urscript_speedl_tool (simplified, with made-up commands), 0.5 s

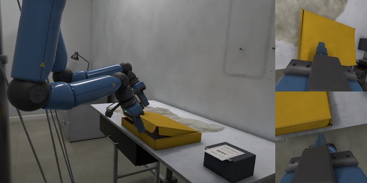R 27 283 806, 42 88 22, 47 0 -88, 0. L 57 237 1091, 55 83 -8, 40 -34 -85, 0. Base. Camera 1087, 1 15 99, 100 -4 0

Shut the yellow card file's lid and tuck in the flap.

right: speedl(in_tool([0.019, -0.205, 0.010, 0.00, 0.00, 0.00]), a=5)
right: rq_move(255)
left: speedl(in_tool([0.040, 0.137, 0.133, -0.11, -0.19, -0.15]), a=5)
left: rq_move(255)
set_base([0.000, 0.000, 0.000])
